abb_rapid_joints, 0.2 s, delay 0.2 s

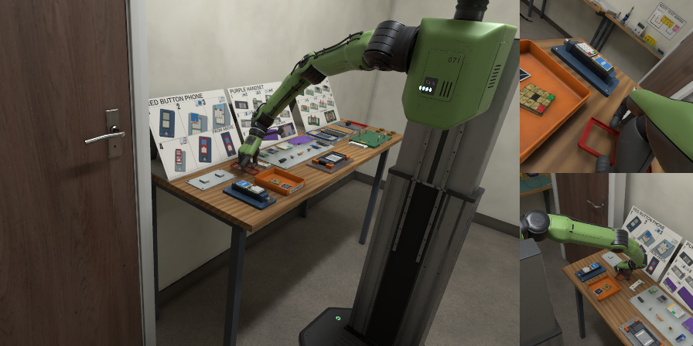R joints -57 63 52 48 52, 96 -608 13, 3 1 -100, 97 23 3, 27, tips 16 18 107, 16 76 108, 6 44 63, -10 43 56. Torso joints 792. Base. Camera 1046 276 584, -69 -60 -40, -68 72 10
MoveAbsJ [-56.6,62.8,51.6,48.1,52.0], vmax, fine, tool0;
g_MoveTo 27.2;
Set_thumb [16.0,18.1,106.8];
Set_index [16.1,76.2,107.8];
Set_middle [6.5,44.4,63.4];
Set_ring [-9.9,42.9,56.3];
Set_torso [792.4];
Set_base [0.0,0.0,0.0];

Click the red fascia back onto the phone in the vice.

MoveAbsJ [-57.3,63.8,50.9,51.3,57.6], vmax, fine, tool0;
g_MoveTo 12.0;
Set_thumb [16.2,24.3,105.6];
Set_index [17.0,69.5,105.8];
Set_middle [6.5,44.6,63.3];
Set_ring [-9.8,42.2,56.6];
Set_torso [795.2];
Set_base [-0.1,0.0,0.0];
